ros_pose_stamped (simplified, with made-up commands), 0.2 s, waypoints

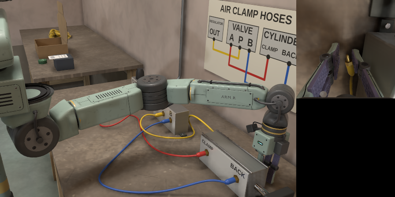R 819 -236 21, -7 -2 -100, -100 -5 7, 24. Base. Camera 220 -726 579, 38 83 -40, 91 -42 0
pose: {position: {x: 0.8187, y: -0.2359, z: 0.0208}, orientation: {x: 0.723, y: -0.690, z: -0.018, w: 0.032}}
gripper: {position: 0.0240}
base: {forward: 0.0000, left: 0.0000, turn_left: 0.000}

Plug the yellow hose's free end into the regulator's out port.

pose: {position: {x: 0.8190, y: -0.2360, z: 0.0212}, orientation: {x: 0.723, y: -0.690, z: -0.018, w: 0.032}}
